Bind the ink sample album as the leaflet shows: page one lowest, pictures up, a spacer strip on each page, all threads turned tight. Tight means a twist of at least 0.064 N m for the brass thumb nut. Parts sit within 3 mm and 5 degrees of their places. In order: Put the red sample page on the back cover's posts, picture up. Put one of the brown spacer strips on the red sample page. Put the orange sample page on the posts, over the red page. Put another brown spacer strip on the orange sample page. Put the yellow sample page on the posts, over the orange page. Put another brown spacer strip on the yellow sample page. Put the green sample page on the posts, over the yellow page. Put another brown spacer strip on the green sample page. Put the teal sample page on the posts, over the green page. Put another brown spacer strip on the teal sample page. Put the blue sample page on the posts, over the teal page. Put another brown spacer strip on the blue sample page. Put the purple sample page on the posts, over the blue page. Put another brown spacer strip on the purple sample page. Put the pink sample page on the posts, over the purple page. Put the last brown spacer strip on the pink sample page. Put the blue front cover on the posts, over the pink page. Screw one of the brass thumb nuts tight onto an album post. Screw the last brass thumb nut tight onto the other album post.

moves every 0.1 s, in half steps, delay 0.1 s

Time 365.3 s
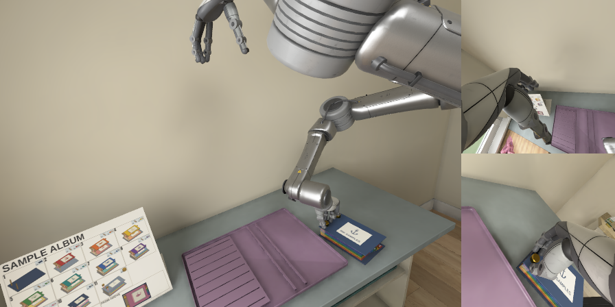C523 R564658421502600503560497580026t515530634i526572635m507572635r489544571e590565455 L498497405500600500587500451103t509510633i525388635m506387635r489387631e529494317

R501498498502412499500
R501496498500412500500t500499500
R504498499500412500500
R504498501500412500500
R504498499500412500500
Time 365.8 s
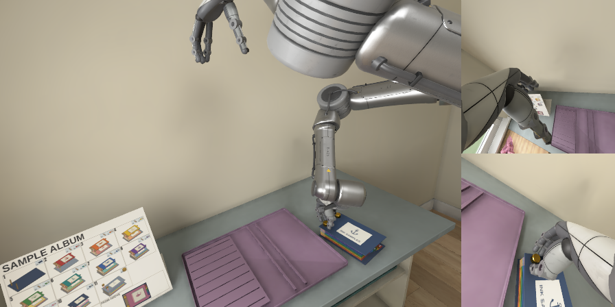C523 R564658421500600504481496598027t515529634i526572635m507572635r489544571e587553454 L498497405500600500587500451103t509510633i525388635m506387635r489387631e529494317

R504496499500412500500
R504496501501414502500
R504498501500418500500
R502498501500430500500e512460513
R501498502498446501500
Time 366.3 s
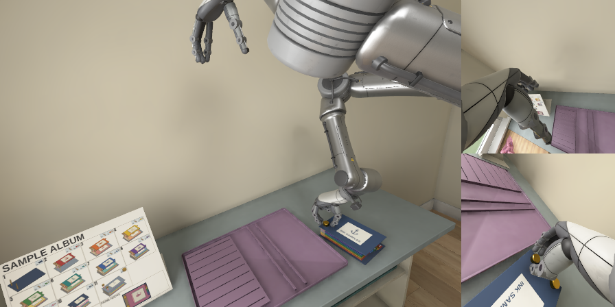C523 R564658421498600503417496555027t515529634i526572635m507572635r489544571e589541457 L498497405500600500587500451103t509510633i525388635m506387635r489387631e529494317

R501498502498470501500
hold
hold
hold
R502500499500504500500t500503500i500497500m500497500
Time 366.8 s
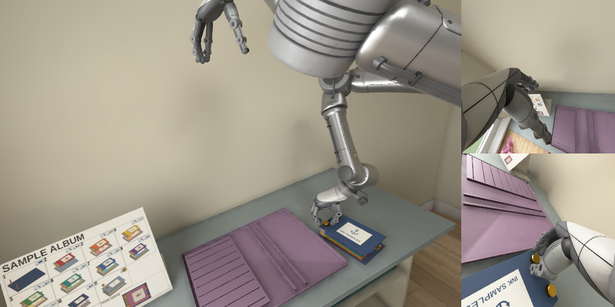C523 R564658422497600502408496538027t515529634i526572635m507572635r489544571e591537459 L498497405500600500587500451103t509510633i525388635m506387635r489387631e529494317

R504500499498506501500t501504500i500496500m500495500
R503498497499506502500t501504500i500496500m500495500
Rt501503500i500496500m500495500
R502498499500502500500t500503500i500496500
R502498499500504500500t501503500m500500499
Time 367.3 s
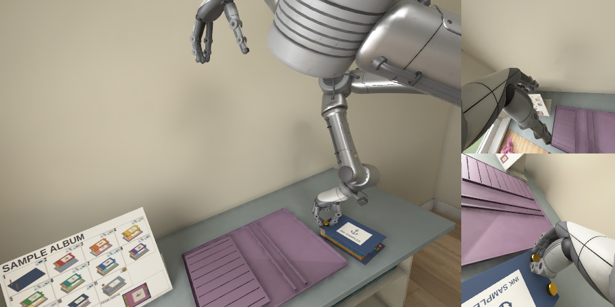C523 R564658422496600501409496542017t516533634i526567635m507567636r489544571e591538459 L498497405500600500587500451103t509510633i525388635m506387635r489387631e529494317

R501498498500520500500t500504499i499498499m500497498
R503500497500542500500t501510497i499496499m500494498r500500497
R501500498500564500500t501514496i499494498m500492498
R501498498500580500500t501515495i499492497m499492497r500500497e486544479
R501498498500590500500t501516495i498492497m499491496r500500497
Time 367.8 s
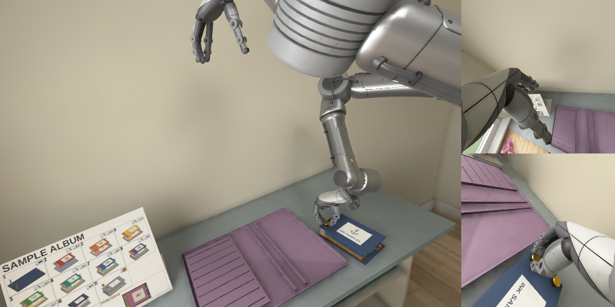C523 R564658422497600502430496571014t516535634i526566635m507565635r489544568e590542458 L498497405500600500587500451103t509510633i525388635m506387635r489387631e529494317

R501500498499592498500t501517494i498492497r500500497
R499500498499592498500t501518494i498491497m500490496r500500497
R499498498500592500500t501518494r500501497
R500498500500592500500t501518494r500501497
R500500500500592500500t501518494m500491496r500501497
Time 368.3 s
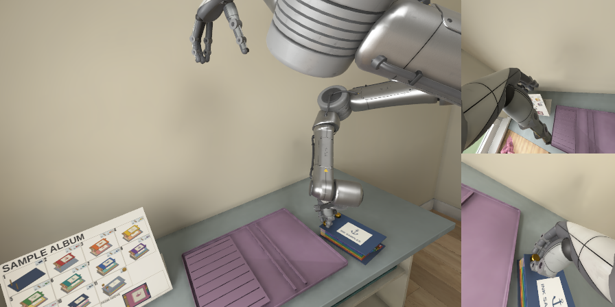C523 R564658421499600503507497600013t516535634i525565635m507565635r489544563e588555454 L498497405500600500587500451103t509510633i525388635m506387635r489387631e528494317

R500498500500590500500t501518494r500501498
R500498500500590500500t501518494
R502500501500592500500t501518494r500502499
R502500501498592501500t501518494
R502498501498590501500t501518494
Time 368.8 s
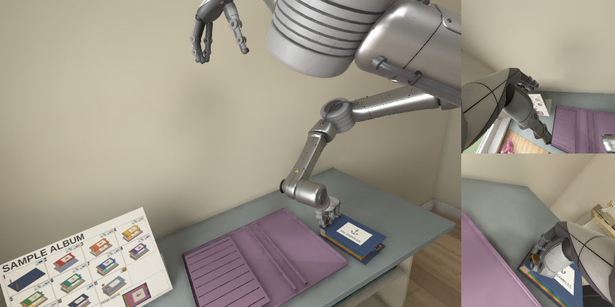C523 R564658421503600503580496560013t516535634i525565635m507565635r489547560e591567455 L497497405500600500587500451103t509510633i525388635m506387635r489387631e529494317

R502498501498590501500t501518494
R502498501500590500500t501518494
R502498501500588500500t501519494
R502498501499586502500t501518493
R502498501499586502500t501518494
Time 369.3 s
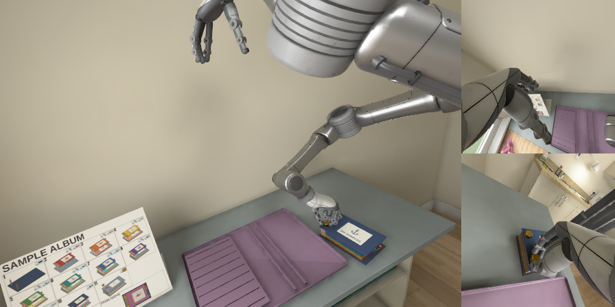C523 R564658422504600500598496481013t516535634i525565635m507565635r489547560e600576462 L498497405500600500587500451103t509510633i525388635m506387635r489387631e529494317

R502498501499584502500t501518494
R502498499499582502500t501518494
R502498499499580502500t500518494
R502498499498578501500t500518494
R504498499501576502500t500518494
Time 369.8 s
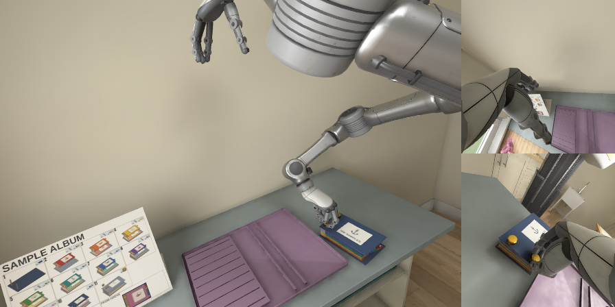C523 R564658422502600497558496418013t516535634i525565635m507565635r489547560e616581473 L498497405500600500587500451103t509510633i525388635m506387635r489387631e528494317

R504498499501576502500t500518494
R504498499499572502500t500518494
R503498497499570502500t500518494
R503498497501566502500t500518494
R503498497501560502500t500519494
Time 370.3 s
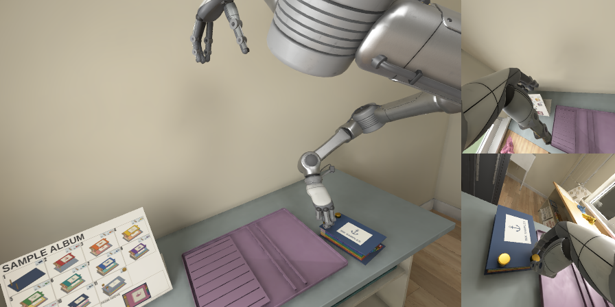C523 R564658422501600497493497400013t516535634i525565635m507565635r489547560e634584482 L498497405500600500587500451103t509510633i525388635m506387635r489387631e528494317

R501498498499554504500t500518494
R501498498499550504500t500518494e532486516
R503498497501546502500t500519494
R503498497501540502500t500519494
R501500496501532502500t500519494
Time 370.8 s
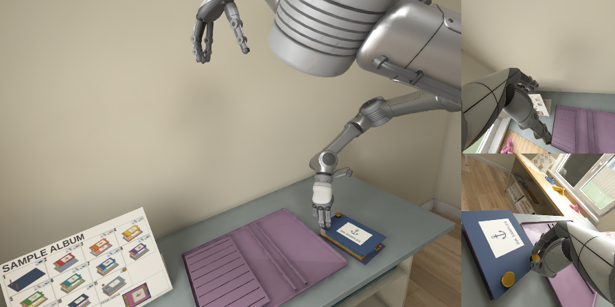C523 R564658422498600497448496415013t516535634i525565635m507565635r489547560e644580487 L498497405500600500587500451103t509510633i525388635m506387635r489387631e529494317

R501500496501522502500t500519493
R501498496500510500500t500519494
Rt500519494
R501498498500500500500t500519494
Rt500519494
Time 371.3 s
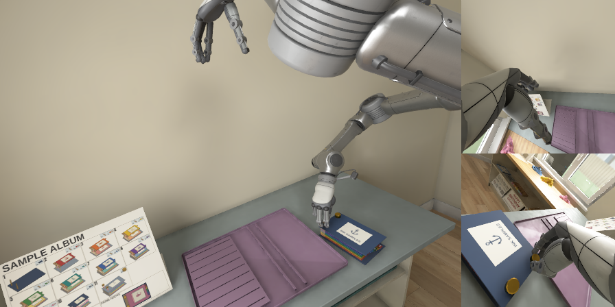C523 R564658422498600497437496423013t516535634i525565635m507565635r489547560e645577488 L498497405500600500587500451103t509510633i525388635m506387635r489387631e529494317

Rt500519494
Rt500519494m499491497
R501500496t500519493
Rt500519493
Rt499518494i499492498
Rt499518494m500492497
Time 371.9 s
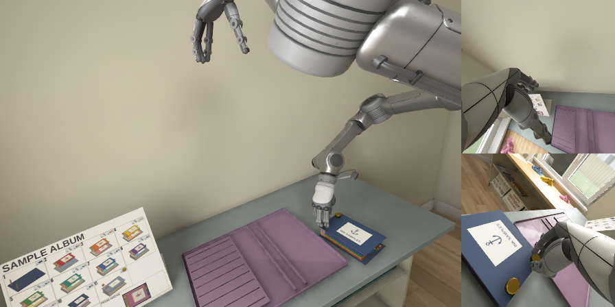C523 R564658422497600497437496423013t516535634i526565635m506564635r489547560e645577488 L498497405500600500587500451103t509510633i525388635m506387635r489387631e529494317

Rt499518494
Rt499517494
Rt499509498i499496499m500496499
R503500495502496499500t500501500i499500500m500499500
R501500496502490499500t500499500i500501500m500501500
R501500498502484499500
R501498498500476500500i500501500m500501500
R501498498500468500500t500499500i500501500m500501500
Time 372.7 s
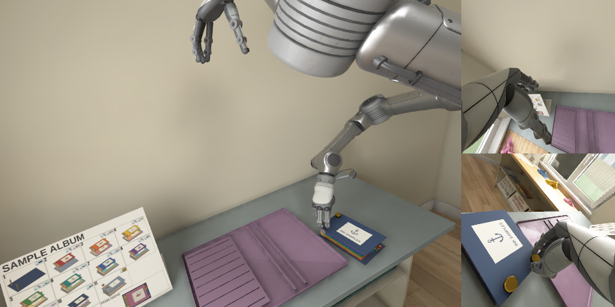C523 R564658422498600498444497417017t516533634i526566636m506566636r489547560e645578488 L498497405500600500587500451103t509510633i525388635m506387635r489387631e529494317

R501498496500460500500t499496500i500505500m500506500
R501498498500454500500t499495500i500505500m500508499r500498505
R499498498499450498500m500505499
R499498498501446498500t500499500r500499506
R499498496502440499500t500501500m500499500r500499506
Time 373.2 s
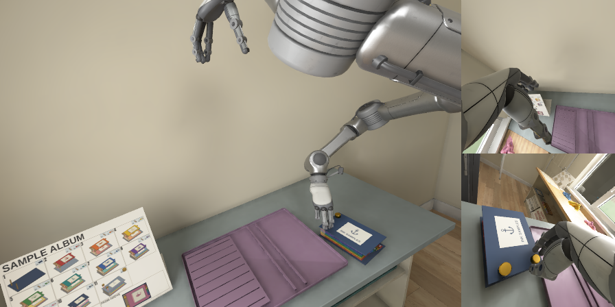C523 R564658422499600496481496402028t515528634i526571636m506573635r489545565e640582484 L498497405500600500587500451103t509510633i525388635m506387635r489387631e529494317

R499498496502436499500
R499498498502434499500r500499503
R499498498502430499500
R499498498501428498500r500499501
R499498498501426498500
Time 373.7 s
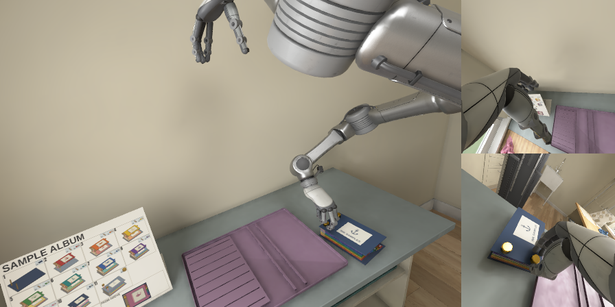C523 R564658422501600496541497409027t515529634i526572636m506572635r489544571e625582478 L498497405500600500587500451103t509510633i525388635m506387635r489387631e529494317

R499498498502430499500
R499498498504442499500
R501498498504460499500
hold
R502498499502496499500
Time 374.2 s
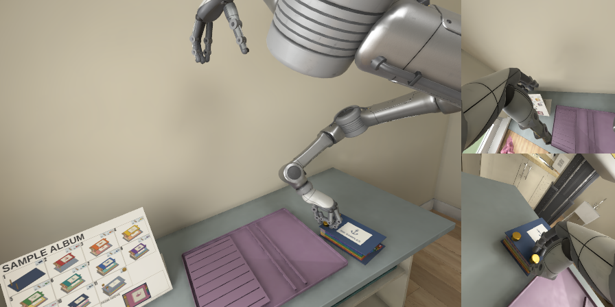C523 R564658421503600498580496440027t515529634i526572636m506572635r489543571e610580470 L498497405500600500587500451103t509510633i525388635m506387635r489387631e529494317

hold
hold
hold
R500498500500504500500t500502500i500498500m501499500
R501498502500506500500t501505500i500495500m501496500
Rt501508500i500495500m500492500
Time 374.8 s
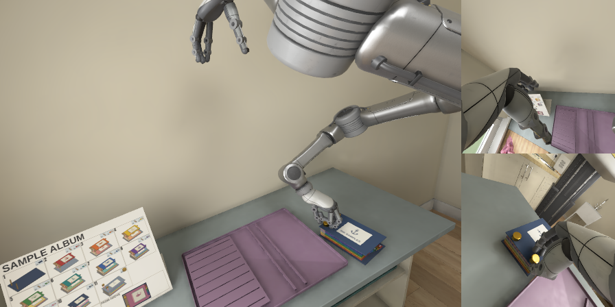C523 R564658422503600498580497440026t515530634i526571636m507572635r489543571e610579469 L498497405500600500587500451103t509510633i525388635m506387635r489387631e529494317

Rt501504500i500494500m500496500
R501498498501502502500t500499500i500494500m500495500
Rt501512496i499494498m500495498r500500499
R502498499500502500500t503525491i498490495m499490495r500500497
Rt503528489i498489495m499489494r500500497
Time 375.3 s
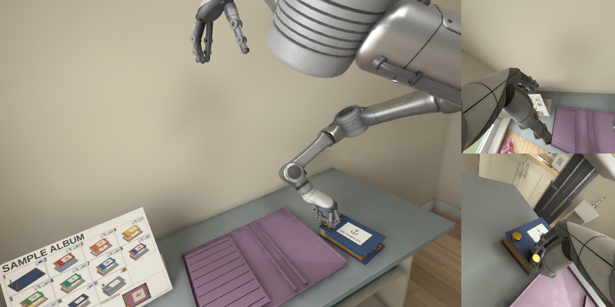C523 R564658422502600498578497438015t516534634i526565636m507566635r489543571e611579470 L498497405500600500587500451103t509510633i525388635m506387635r489387631e529494317

Rt502524491m499491495r500500497
R501498498500504500500t502523491m500490495r500500497
R501498498500516500500t502523492m500490496r500500497
R502498499500530500500t502523492r500500497
R504498499501546502500t502523491r500501497
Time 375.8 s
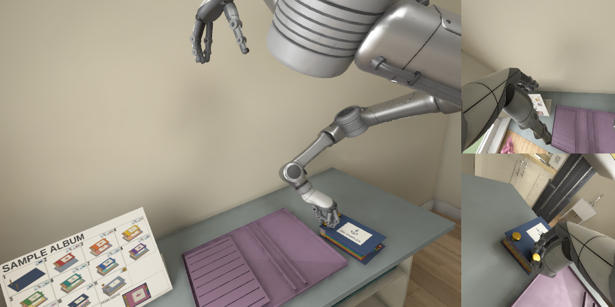C523 R564658422503600498575496434013t516536634i526565635m507565635r489543566e612580471 L498497405500600500587500451103t509510633i525388635m506387635r489387631e529494317

R504498499501560502500t502523491r500501497
R504498499498566501500t502526489i497487495m499488494
R504498499498566501500t503529488i497485495m499486494r500501498
R504498499500566500500t503532486i496483494m499484493
R502498499501566502500t503532486r500502499
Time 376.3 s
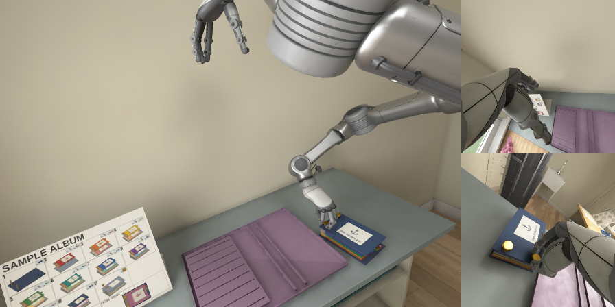C523 R564658422501600497532497405012t516537634i526565635m506566635r489545562e625582478 L498497405500600500587500451103t509510633i525388635m506387635r489387631e529494317

R502498499499556502500t503532485i496483493m500486493
R501500498499542502500t503532485
R501500498498524501500t503533485
R501498498500510500500t503533486
Rt503533486
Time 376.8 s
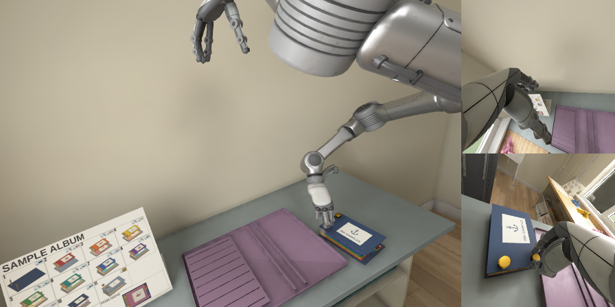C523 R564658422500600497489497401012t516536634i526565635m508565635r489546561e636583483 L498497405500600500587500451103t509510633i525388635m506387635r489387631e529494317

Rt503533485
Rt503532486i497484494
R501500498500502500500t503532486
R501502498500510500500t503532486
R501502498500518500500t503532486
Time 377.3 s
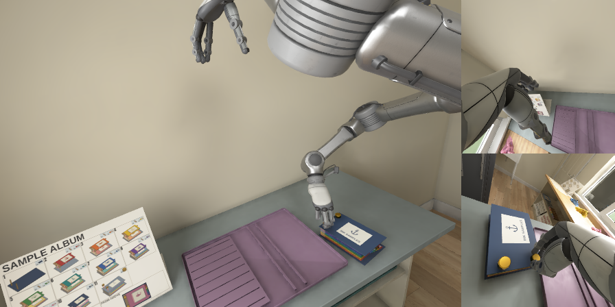C523 R564658422500600497486497401012t516536634i526564635m508565635r489546561e637583483 L498497405500600500587500451103t509510633i525388635m506387635r489387631e529494317

R501502498500522500500t503532486m498485493
R501502498500522500500t503532486i497485494
R502502499500516500500t503532486
R502502499t503531486
Rt503531486
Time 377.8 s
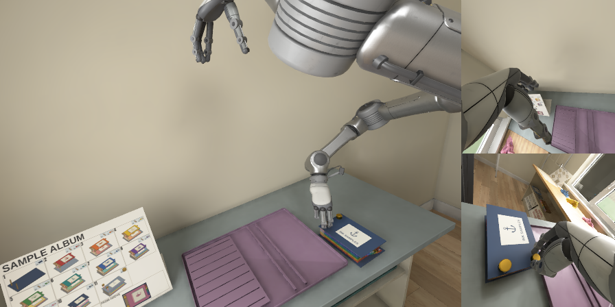C523 R564658422499600497472497404012t516537634i526564635m506566635r489546561e640582485 L498497405500600500587500451103t509510633i525388635m506387635r489387631e529494317

Rt503531486
Rt502524491i497489496m500488495
Rt500508498i499496499m500496499
Rt500499500i500501500m499500500
Rm499500500
Ri500501500m500501500
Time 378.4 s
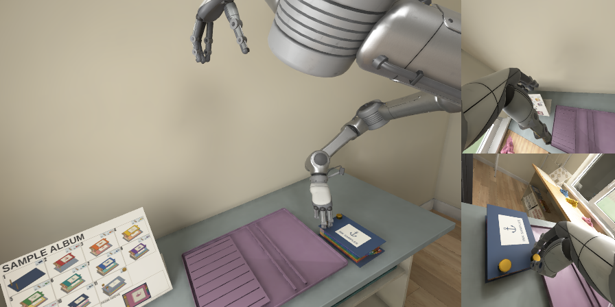C523 R564658422499600497472497404015t516535634i527565635m506567635r489546561e640582485 L498497405500600500587500451103t509510633i525388635m506387635r489387631e529494317

Rt500499500i500501500
Rt500497500i500503500m500503500
Rt499492500i499507499m500507499r500499503
Rt498488500i499510499m501510499r500498506
Rt497484500i499511500m501511500r500497507
Rt498489500i500511501m500511501r500499506
Rt499491501i500513501m500513501r500500504
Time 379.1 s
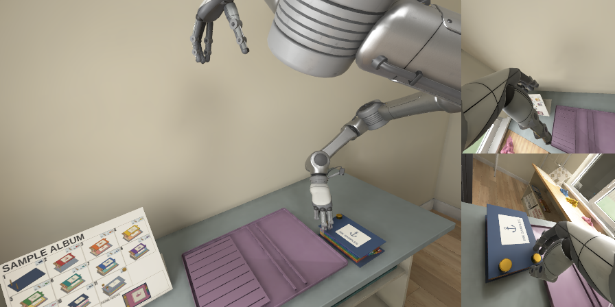C523 R564659422499600497471497404038t514523634i526577635m507578635r489544566e640582485 L498497405500600500587500451103t509510633i525388635m506387635r489387631e529494317

Rt499494500i500514500m500513500r500500503
Ri500511500m500511500
Ri500503500m500502500
Ri500497500m500496500
Ri500495500m500495500
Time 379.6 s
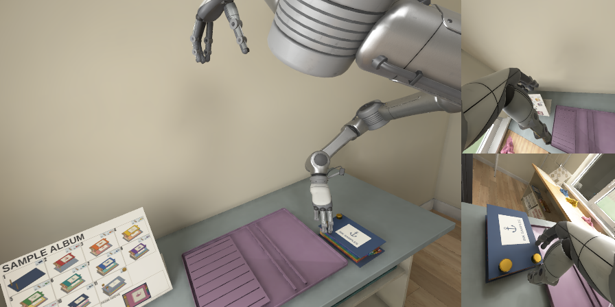C523 R564659422499600497471497404064t512513634i526594635m507594635r489544571e640582485 L498497405500600500587500451103t509510633i525388635m506387635r489387631e529494317

Ri500496500m500497500
Ri500497500
Rm500499500
R501496498i500498500
R501488498
R501474498i499500500
R503452497i500501500
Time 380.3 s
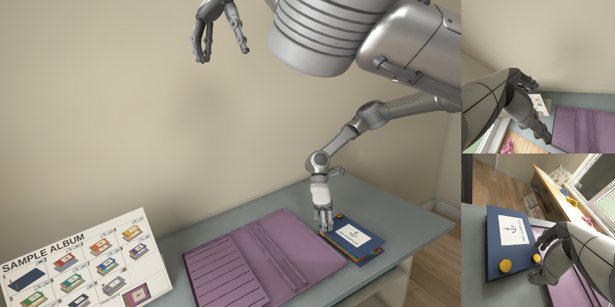C523 R564658422499600497471497404059t512513634i526587635m507589635r489544571e640582485 L498497405500600500587500451103t509510633i525388635m506387635r489387631e529494317

R505432495
R515414485
R526402474500500500500
R535398463
R544400456
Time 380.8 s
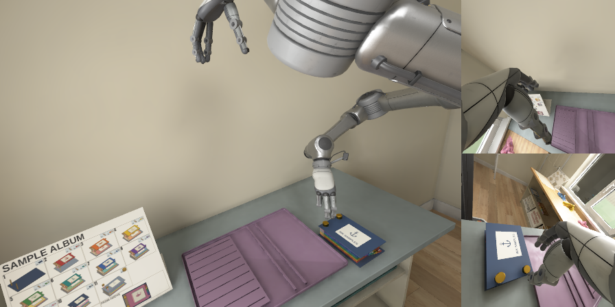C523 R567639420499600497471497404059t512513634i526588635m507589635r489544571e642570489 L498497405500600500587500451103t509510633i525388635m506387635r489387631e529494317

R546406456
R542414459
R532436468
R521458477
R509478489
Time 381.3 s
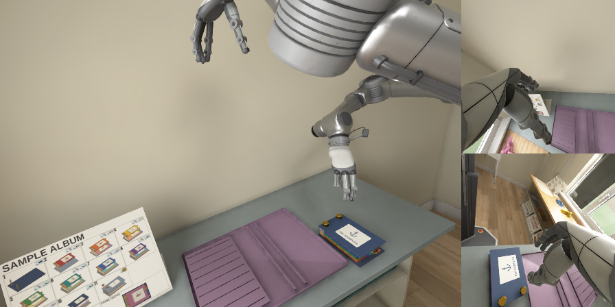C523 R578616410498600497471497404059t512513634i526588635m507589635r489544571e645556493 L498497405500600500587500451103t509510633i525388635m506387635r489387631e529494317

hold
hold
hold
hold
hold
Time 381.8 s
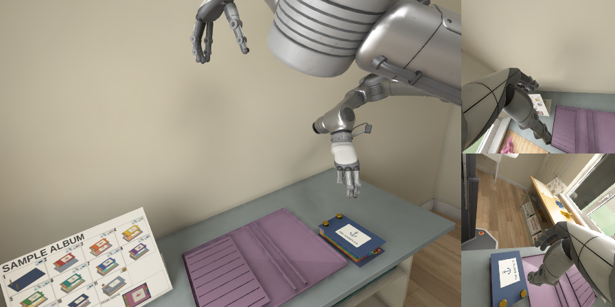C523 R579614409499600497471497404059t512513634i526588635m507589635r489544571e645555493 L498497405500600500587500451103t509510633i525388635m506387635r489387631e529494317

hold
hold
hold
hold
hold
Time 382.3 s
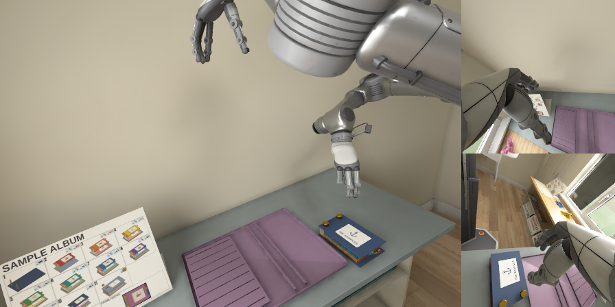C523 R579614409499600497471497404059t512513634i526588635m507589635r489544571e645555493 L498497405500600500587500451103t509510633i525388635m506387635r489387631e529494317

done
